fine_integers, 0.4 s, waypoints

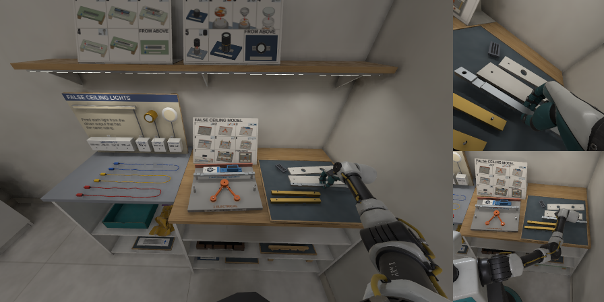R 449 -695 850, 4 4 -100, 93 -36 2, 11, tips 15 35 125, 21 61 124, 4 61 123, -10 40 66, -21 39 60. Base. Camera 92 -34 1469, 77 -25 -59, -30 -95 1
44946,-69543,84992,-25762,-17679,-855,1145,1457,3468,12503,2136,6118,12443,368,6109,12326,-991,4023,6622,-2148,3908,5980,0,0,0

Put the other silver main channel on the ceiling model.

45556,-67315,88120,-25712,-17816,-947,0,1398,4756,12104,2100,5555,12271,412,5510,12052,-1008,4026,6650,-2083,3914,5944,-13,10,-2
